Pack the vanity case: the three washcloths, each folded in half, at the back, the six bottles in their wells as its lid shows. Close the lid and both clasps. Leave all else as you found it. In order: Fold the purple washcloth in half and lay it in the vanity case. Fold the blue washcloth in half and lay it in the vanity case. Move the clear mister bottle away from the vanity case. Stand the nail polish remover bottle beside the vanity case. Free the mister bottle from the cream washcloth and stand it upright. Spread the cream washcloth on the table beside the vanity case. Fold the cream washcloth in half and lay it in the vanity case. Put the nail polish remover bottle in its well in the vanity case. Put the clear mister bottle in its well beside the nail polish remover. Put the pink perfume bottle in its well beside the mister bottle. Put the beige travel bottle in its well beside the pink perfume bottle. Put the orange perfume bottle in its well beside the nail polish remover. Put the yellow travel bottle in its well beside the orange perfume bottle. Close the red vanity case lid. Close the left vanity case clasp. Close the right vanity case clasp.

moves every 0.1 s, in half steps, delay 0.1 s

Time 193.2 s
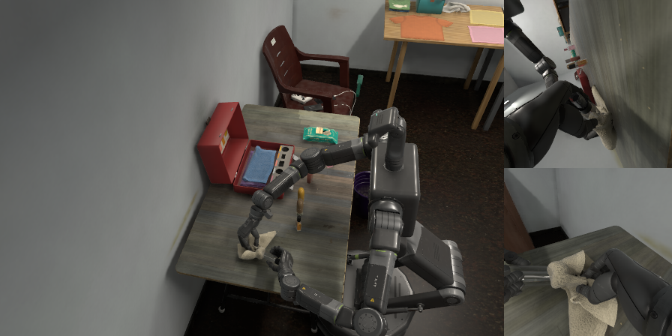C545 R485876507518590460409500459007t521527625i522551626m505546625r488545620l472549610e557824589 L508866488431544558435500424026t516473624i520432625m504434625r488440622l472438609e585825400

L509494495
L509492495
L511492494
L512492492
R499514511 L512492492
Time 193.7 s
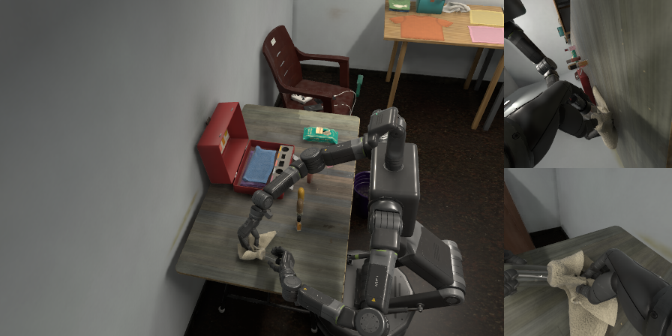C545 R485876507518590459409500459007t521527625i522551626m505546625r488545620l472549610e557824589 L509865487431544558435500424025t516473624i520432625m504434625r488440622l472438609e586824399

L512492492
L514492491
L514490493
L514490493
L516490490t504459480i500526491m500513495
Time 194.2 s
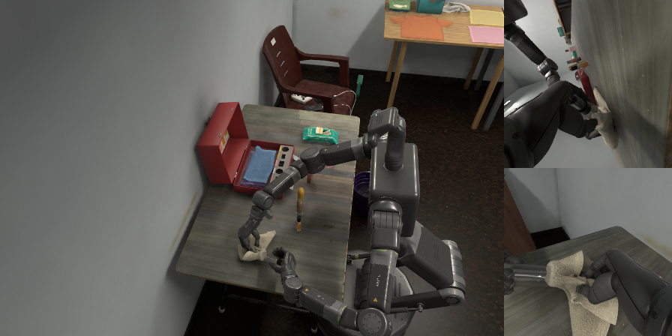C545 R486875506519589459409500458007t521527625i522551626m505546625r488546621l472549610e557824589 L510864485431544558436500424025t516473624i520432626m504434625r488440622l472438609e587821398

L518490490
L516490490
R492516520 L516492492
L518492490
R492516520 L518492490e514484491
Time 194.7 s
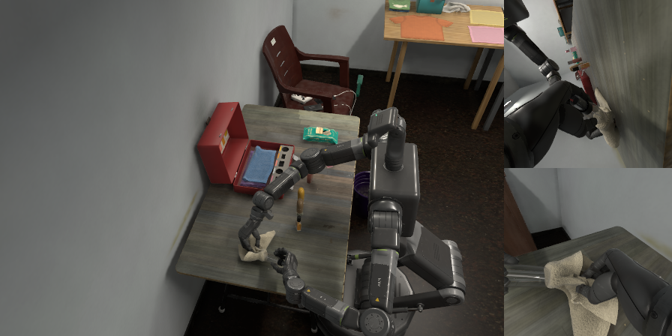C545 R486876506519589459409500458007t521527625i522551626m505546625r488546621l472549610e557824589 L512863484431543558436500424023t515471623i522430627m504436625r488440622l472438609e589820397

R492518520 L516492490499502498500e513488494
L516492490
L518492490
L512496492t503483491i499517493m500507498r500505500l500505500
L505496496t499519509i500493503m500493504r500503500l500504500
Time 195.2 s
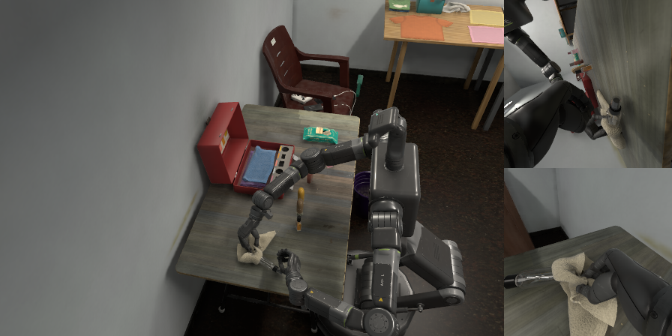C545 R485876507518590460409500459006t521527625i521551626m505546625r488545620l472549610e557823589 L515862482432544559435500424000t516449615i521444623m504445621r488440622l472438609e591817395

L502496499t499514509i498498503m500498504r500505500l500505500
Lt499512508i496499502m500500503r500506500l500505500
Lt500501502i498504500l501505500
Lt500504501i500498500m500497500r500494500l500497500
Lt500510500i500491500m500490500r500491500l500491500
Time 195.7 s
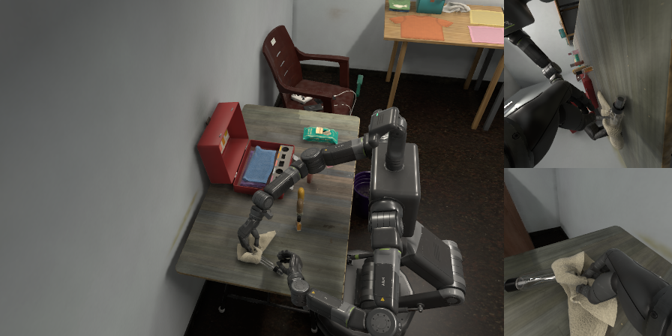C545 R485876507518590460409500459006t521527625i521551626m505546625r488545620l472549610e557823589 L516861481432544559435500424001t515461624i521444625m504445625r488448622l472446609e592815394

L497498503497500497500t500516500i500486500m500486500r500487500l500486500
L496498506495498493500t500517500i500483500m500485500r500487500l500484500
L494498506493498492500t500517500i500483500m500484500r500484500l500481500
L493500509492498490500l500485500
L488498508489498487500r500490500
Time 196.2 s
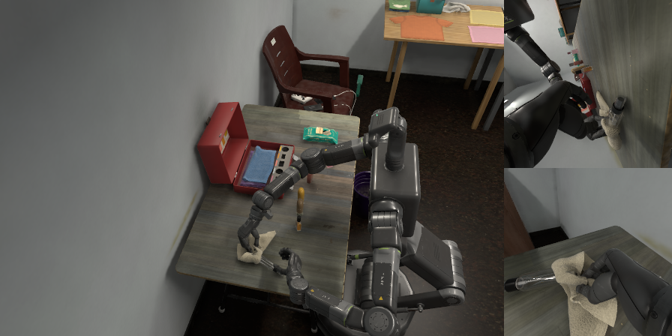C545 R485876507518590460409500459006t521527625i521551626m505546625r488545620l472549610e557823589 L515861481433549556436501423046t515483624i521422625m504423625r488426622l472421610e588812394

L488498508488496485500m500498500
L486498509488496485500
L486500509488496485500
L486498509488496483500
L488498508488498483500
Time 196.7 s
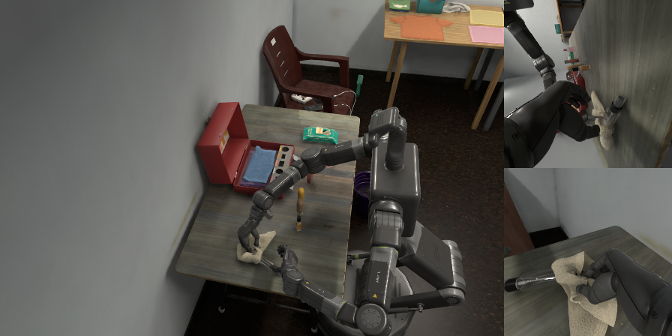C545 R485876507518590460409500459006t521527625i521551626m505546625r488545620l472549610e557823589 L512862483439563548438501421053t515487624i521419625m504419625r488419622l472416609e582812396

L489500510488498485500
L487500511488496485500
L487498511488496483500
L487498511486496484500
L489500510487496486500
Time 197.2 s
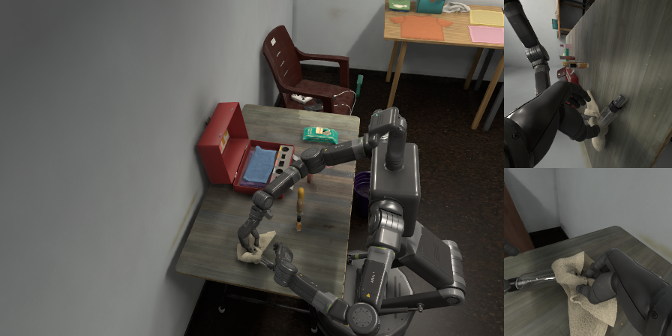C545 R485876507518590460409500459006t521527625i521551626m505546625r488545620l472549610e557823589 L510862485449577539441501419053t515487624i521419625m504419625r488419622l472416609e575817400

L488500508488496485500
L488500508488498483500
L487502511488498483500
L489506510488496485500
L490510508492496490500
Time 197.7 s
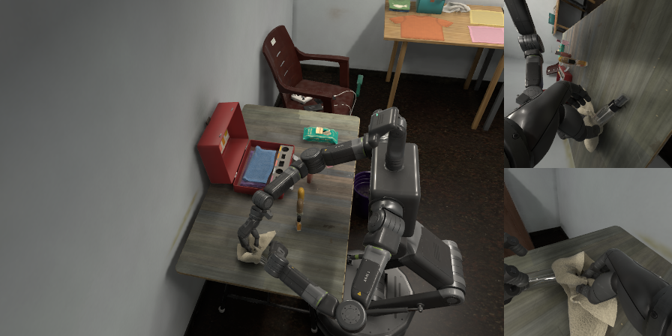C545 R485876507518590460409500459006t521527625i521551626m505545625r488545620l472549610e557823589 L507863486459586529443500418053t515487624i521419625m504419625r488419622l472416609e568821405

L490514508496498495500
L492518507
L494520506
L493522505
L494524506
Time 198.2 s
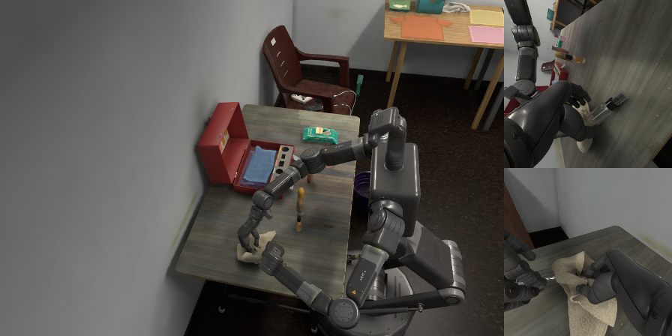C545 R485876507518590460409500459006t521527625i521551626m505545625r488545620l472549610e557823589 L505868488463589525444500417053t515487624i521419625m504419625r488419622l472416609e565824409

L494524506
L496522506
L495520504
L495516504
L497510503
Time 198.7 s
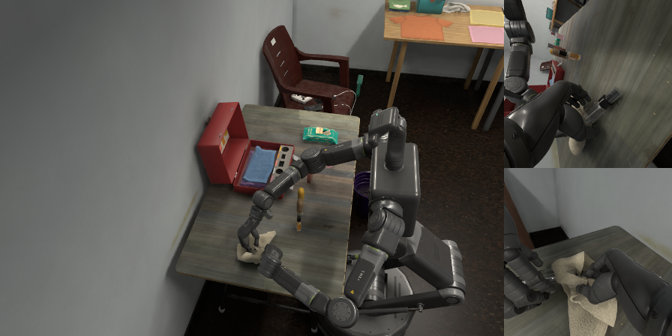C545 R485876507518590460409500459006t521527625i521551626m505545625r488545620l472549610e557823589 L503874489462589526444500417053t515487624i521419625m504419625r488419622l472416609e564827411

L499504503
L501502502
L501500502
hold
hold
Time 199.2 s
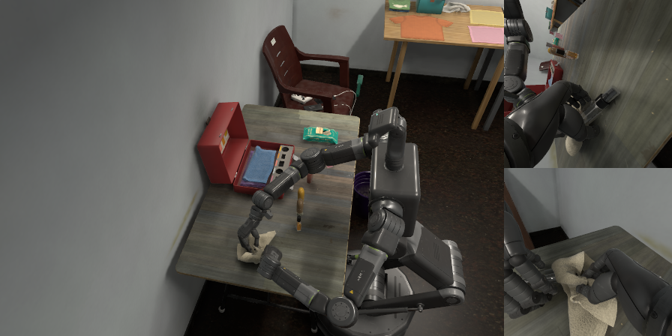C545 R485876507518590460409500459006t521527625i521551626m505545625r488545620l472549610e557823589 L503876489462589526444500417053t515487624i521419625m504419625r488419622l472416609e564828411

Rt500545479i497475487m500492494r499504502l500501500 Lt500494500i500505500m500505500r500505500l500504500
Rt497529490i499491495m499504498r498513503l499507501
Rt494504499i500512500m498523503r498525503l498519501 Lt500495500i500505500m500505500r500505500l500504500
Rt493492500i499519499m498522501r499526502l500521500 Lt500496500i500505500m500505500r500506500l500504500
Rt492490500i499517498m499519500r500523501l501514499 Lt500496500i500505500m500505500r500506500l500504500
Rt492489500i499513498m500518500r501517500l501507499 Lt500496500i500505500m500505500r500506500l500504500
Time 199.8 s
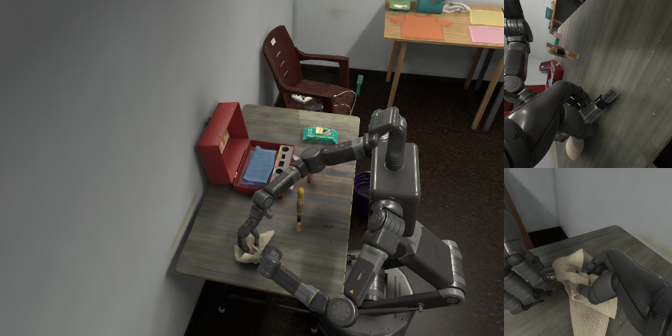C545 R485876507518590460409500459023t520527624i521568626m504563624r488563620l471569610e557823589 L503876489462589526444500417039t515480624i521427625m504427625r488427622l472423609e564828411

Rt492491500i500504500m500514501r501516501l501505499 Lt500496500i500505500m500505500r500506500l500504500
Rt492491500i500499500m500511501r500513501 Lt500496500i500505500m500505500r500506500l500505500
R502512506t492491500r499511502 Lt500501500i500505500m500500499r500506500l500505500
Rt496500501i500499500m500504501r499501502l500499500 Lt500494499i500503499m500502499l501506500
Rt498510499i500496500m500498501r499497502 Lt502475493i500510497m500506498r500504499l501506500
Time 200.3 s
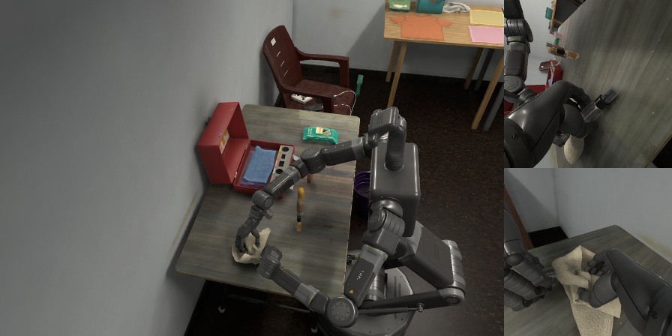C545 R485876507518590460409500459036t517524623i521574625m504577624r489575620l472575609e557823589 L503876489462589526444500417032t515479625i521433626m504432625r487436622l472431609e564828411

Rt500521495i500491498m500494500r499497501 Lt504460484i499518494m500510497r500504498
Rt501525492i500488497m500493499r499497501 Lt504456480i499522492m500512496r501505498
Rt500515496i500493499m500494500r499496500l500498500 Li499523492r501507498
Rt499503500i500497500r499495500l500497500 Li499525491m501513495l500501500
Rt498498502i500499501m500498501r499495500l500496500 Lt503459481
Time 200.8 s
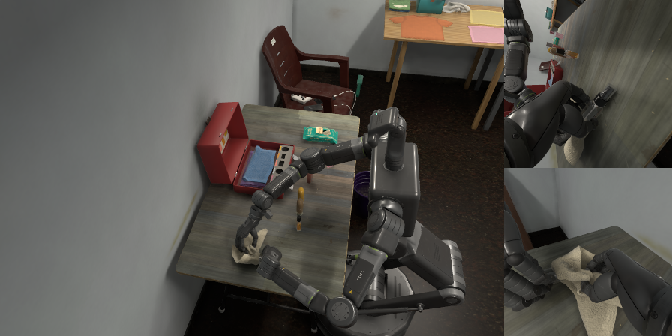C545 R485876507517590460409499459015t518540620i521568624m504572624r489572621l472573609e557823589 L503876489462589526444500417027t517474624i520432625m503432625r487436622l473435609e564828411

Rt498497502i500499500r499495500l500496500
Rt498496502i500499500r499495500
Rt498495502i500499500l500498500
Rt497495501r499501500
Rt497495501i499500500r499501500 Lt501459481
R506510506t497495501
R506506506r500502501e497492503
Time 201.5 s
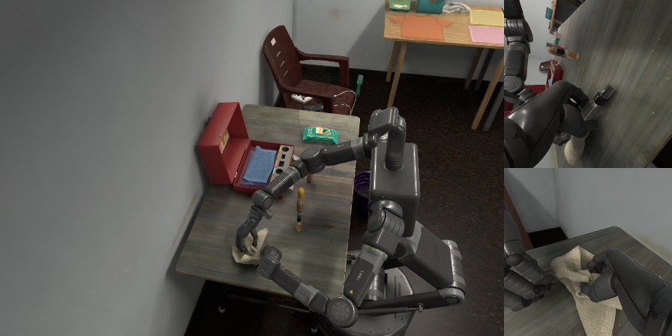C545 R485876507517590460409499459019t518536622i521569625m505571625r488569621l472568609e557823589 L503876489462589526444500417027t517474624i519432625m504433625r487437622l473436609e564828411

R505498507502500499500t497495501i501500500e494484506
R503490508500498500500e496484506 Lt500459481
R502478506498498501500e496488508
R501470504498498501500t498497501
R500466500498498501500
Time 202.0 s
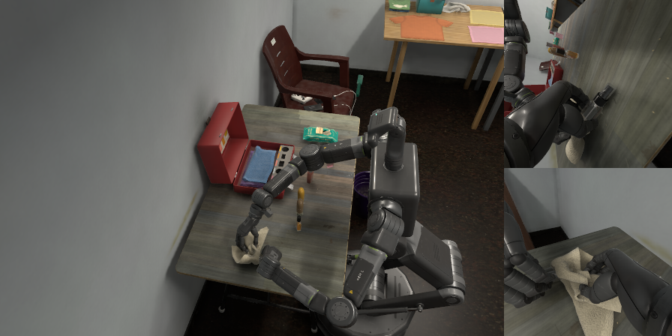C545 R485874508518590460409499458024t516531623i521569625m504571625r488571622l472568609e556820591 L503876489463589526444500417027t517474624i519432625m504433625r487437622l473436609e564828411

R499468496497498503500
R499470492497496503500 Lt499459481m501513495
R498472488495494504500
R497476484496492506500
R497480480496492506500e493486486
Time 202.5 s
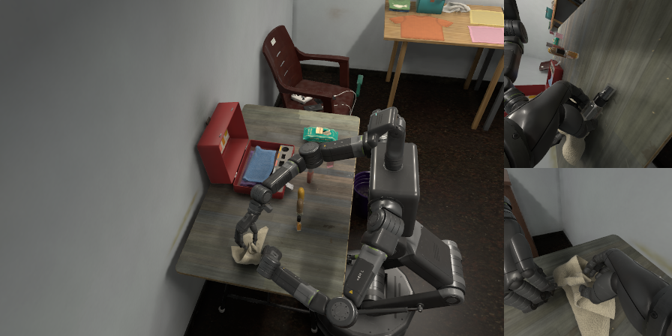C545 R484866506517589458411496455025t515529624i521569625m504570625r488571622l472568609e555818591 L503876489462589526444500417027t516474624i519432625m504433625r487437622l473436609e564828411

R497480478494494506500e490482482
R497482478494494506500
R496484482t500494500l500505500
R498490488497496503500t500491500i500503500m500503500r499502500l500508500
R499492492t500493500
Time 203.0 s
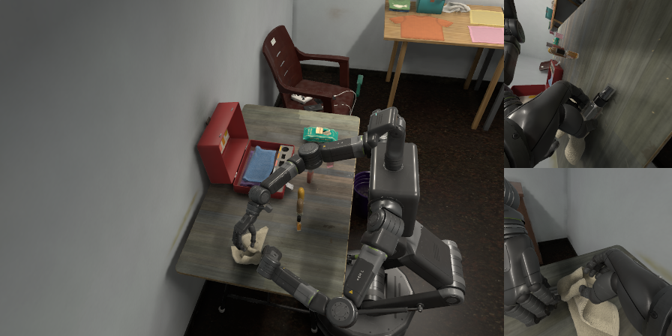C545 R483862501515588456414490451027t515528624i521569625m504570625r488571622l472569609e554815587 L503876489462589526444500417027t516474624i519432625m504433625r487436622l473436609e564828411

R501496497r500502500 Lt499459481
hold
R503496501
hold
hold
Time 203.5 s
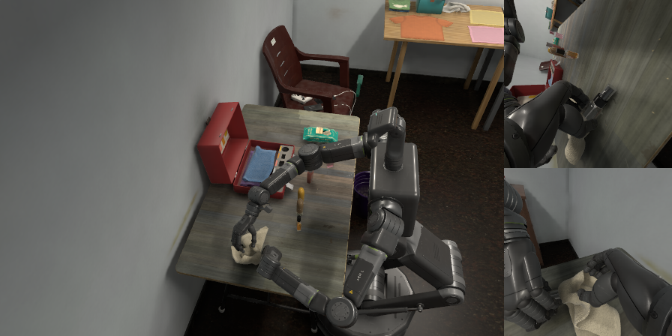C545 R482861499515588455414489450036t515521624i521572625m504573625r488573622l472575609e554816586 L503876489462589526444500417027t515474624i519432625m504433625r487436622l473436609e564828411

hold
hold
L503496501
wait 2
L503498501
hold
Rt500497500i500503500m500502500r500502500l500502500 Lt499459482
R502498499499498503500t500493500i500506500m500506500r500506500l500506500
R504496499499496503500
R503496497499494504500
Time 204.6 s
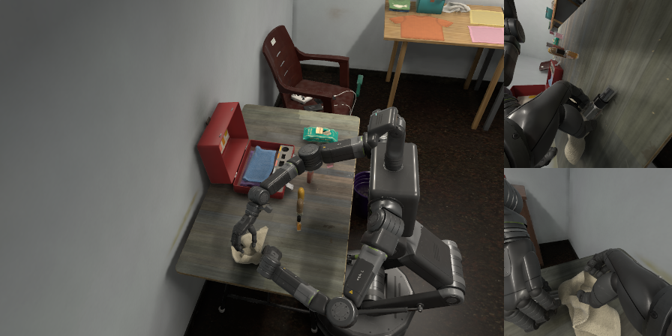C545 R482861499515588455415488449045t515517624i521577625m504577625r488577622l472580609e554816586 L503876489462589526444500417027t513475624i519433625m504433625r487436622l473436609e564828411

R502496495501492508500e498494494
R504496492502490512500
R503494490500488513500e497494492
R504494488501486515500
R502494489501484515500
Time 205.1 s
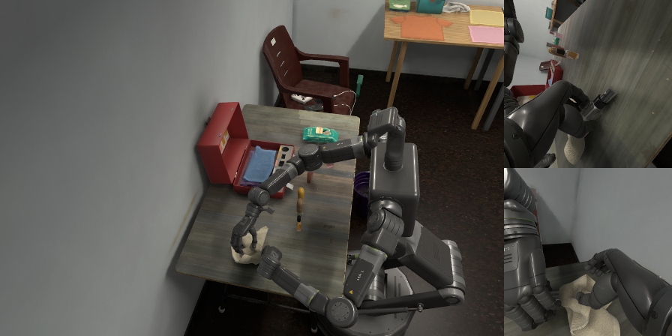C545 R482861497511589456421481441049t515515624i521578625m504579625r488579622l472581609e553815585 L503876489463589526444500417027t513475624i519433625m504433625r487435622l473436609e564828411

R504496488501484515500
R504496488501484515500
R504494488500484517500e500498487
R504496488500484517500
R503496490501484516500 Lt502458481i501523491r501508497
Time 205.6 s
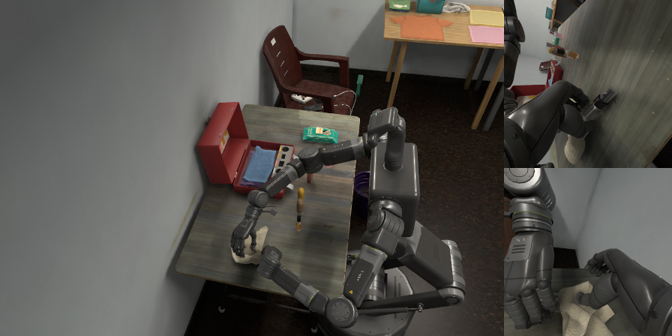C545 R482860493503591458436470429049t515515624i521578625m504579625r488579622l472581609e554816582 L503876489462589526444500417027t513475624i519433625m504433625r487435622l473436609e564827411

R503500490501486515500
R503504490500488513500e501502485
R503510490499490509500e500500483
R502512493
R502518495501498502500
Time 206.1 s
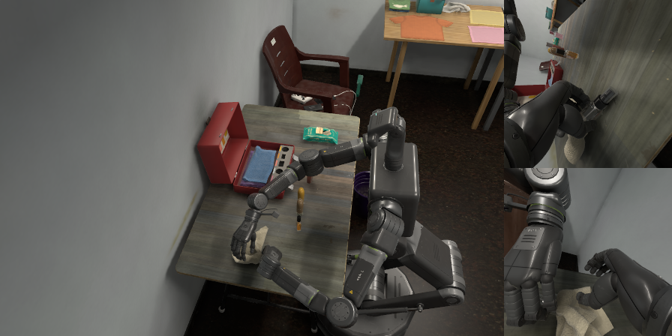C545 R482862490499591459446465423049t515515624i521578625m504579625r488579622l472581609e554817578 L503876489463589526444500417027t513475624i520434625m504433625r487435622l473436609e564828411

R501520496
R501524496 Lt503458481r500507498
R503524497
R503522497
R501518497
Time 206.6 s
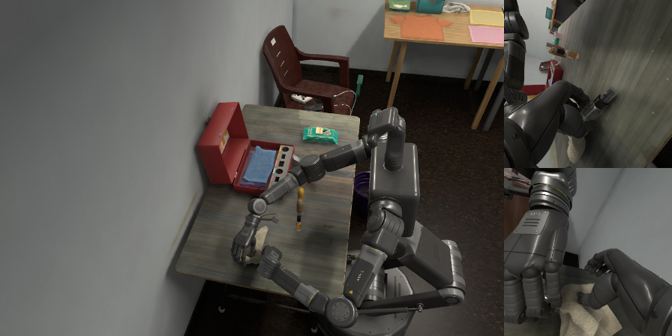C545 R482868489499591459447465423049t515515624i521578625m504579625r488579622l472581609e555820574 L503876489463589526444500417027t513475624i520434625m504433625r486435622l473436609e564828411

R502516499
R502510499
R502504499
Lt504458481
hold
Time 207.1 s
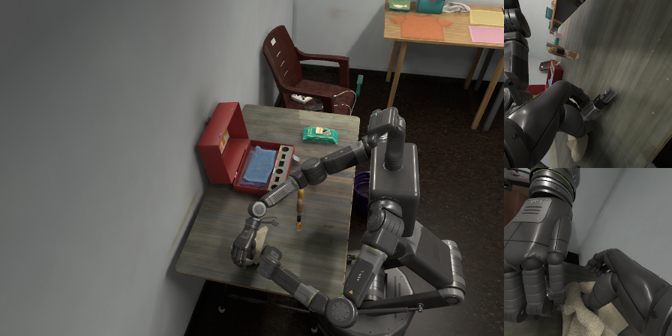C545 R482872488499591459447465423049t515515624i521578625m504579625r488579622l472581609e556822570 L503876489463589525444500417027t513475624i520434625m504433625r486435622l473436609e564828411

hold
Rt500506500i500495500m500495500r500495500l500495500
R503500503
Ri500495500m500495500r500495500l500495500
Rt500504500i500496500m500496500r500495500l500495500
